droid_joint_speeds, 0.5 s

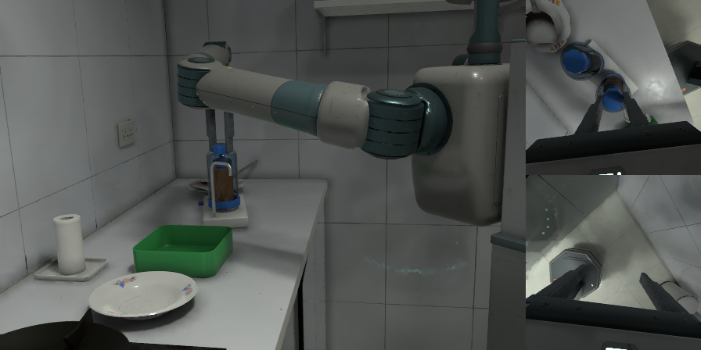R joints 67 75 -45 141 -76 108 -115, 366 -374 159, 0 0 -100, 0 -100 0, 128. L joints 101 29 -88 69 97 -100 155, 729 230 216, 0 0 -100, -91 -42 0, 46. Torso joints 622. Base. Camera -621 963 459, 82 -53 -21, -55 -84 -4

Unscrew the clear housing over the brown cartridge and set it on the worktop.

[0.01, 0.00, 0.00, 0.00, 0.01, 0.01, 0.00, 0.00, 0.25, -0.11, 0.04, -0.27, 0.11, -0.24, -0.67, 0.72, -0.003, 0.000, 0.000, 0.000]
